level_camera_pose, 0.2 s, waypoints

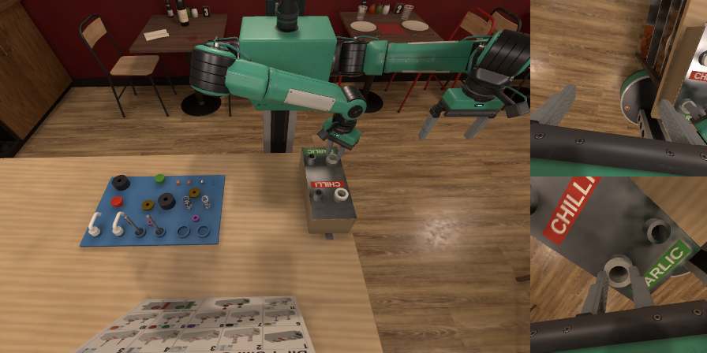R 228 619 579, -1 100 0, -76 -1 65, 28. L 467 441 483, 0 100 0, -100 0 0, 110. Base. Camera 758, -1 79 62, 100 1 0
R557655395499600500424499565028 L617610371500600500400500500110 B500500500

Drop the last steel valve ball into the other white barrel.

R557651395499600500424500565028
